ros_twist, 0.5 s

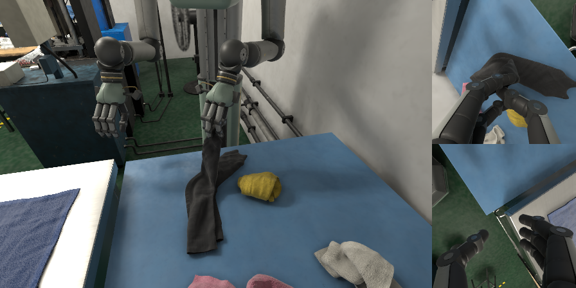R 525 -126 981, 37 6 -93, 92 14 37, 50, tips 0 -35 145, 23 32 146, 0 33 147, -23 33 146. L 446 177 988, 51 -8 -85, -82 25 -52, 0, tips 0 -3 140, 23 8 141, 0 -16 149, -23 11 141. Base. Camera 959 381 1378, -73 -28 -62, -34 94 -2

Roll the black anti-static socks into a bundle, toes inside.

right_twist: {linear: {x: 0.000, y: 0.000, z: 0.000}, angular: {x: 0.00, y: 0.00, z: 0.00}}
right_gripper: {position: 0.050}
right_thumb: {thumb_x: 0.000, thumb_y: 0.000, thumb_z: 0.000}
right_index: {index_x: 0.000, index_y: 0.000, index_z: 0.000}
right_middle: {middle_x: 0.000, middle_y: 0.000, middle_z: 0.000}
right_ring: {ring_x: 0.000, ring_y: 0.000, ring_z: 0.000}
left_twist: {linear: {x: -0.026, y: 0.018, z: -0.034}, angular: {x: 0.07, y: 0.09, z: -0.05}}
left_gripper: {position: 0.001}
left_thumb: {thumb_x: 0.000, thumb_y: 0.000, thumb_z: 0.000}
left_index: {index_x: 0.000, index_y: 0.000, index_z: 0.000}
left_middle: {middle_x: 0.000, middle_y: 0.000, middle_z: 0.000}
left_ring: {ring_x: 0.000, ring_y: 0.000, ring_z: 0.000}
cmd_vel: {linear: {x: 0.000, y: 0.000}, angular: {z: 0.000}}
